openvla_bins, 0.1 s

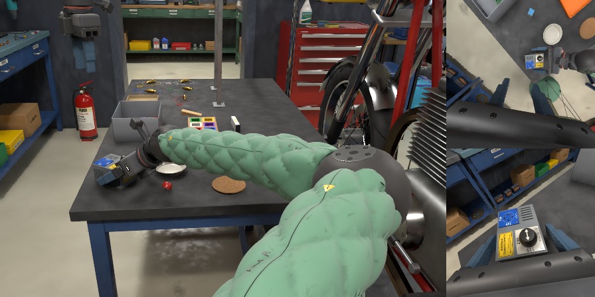R -279 61 980, -74 35 57, 45 -37 81, 100. L -336 -202 903, -3 91 41, 69 31 -65, 46. Camera 506, 2 -90 -43

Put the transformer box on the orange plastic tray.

128 128 128 128 129 128 139 128 128 128 128 128 128 107
